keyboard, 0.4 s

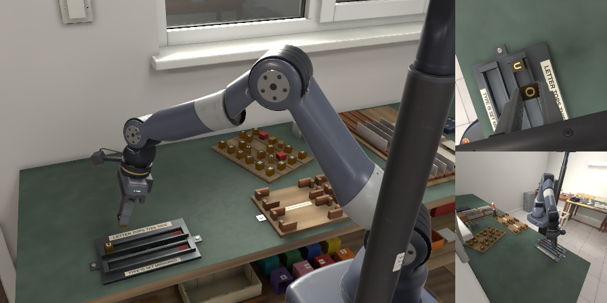R -239 634 784, -29 95 -11, -35 0 94, 23. Base. Camera 728, 1 50 86, 100 -1 0

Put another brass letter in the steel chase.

> a10 f28 s19 q1 x23
